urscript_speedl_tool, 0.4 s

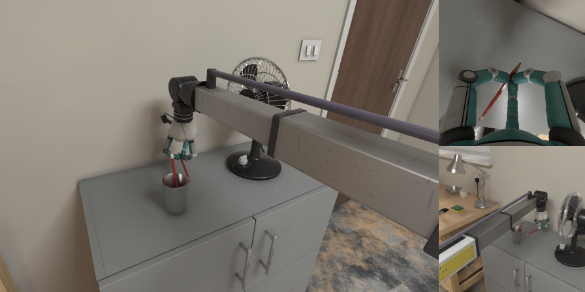R -105 411 727, -6 99 10, 93 1 36, 4, tips 0 -13 132, 8 5 131, -5 5 131. Camera 475, 2 44 90, 100 -6 0

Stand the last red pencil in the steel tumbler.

speedl(in_tool([-0.009, 0.001, -0.029, 0.12, 0.49, -0.09]), a=5)
rq_move(255)
set_thumb([0.000, 0.000, 0.000])
set_index([0.000, 0.000, 0.000])
set_middle([0.000, 0.000, 0.000])
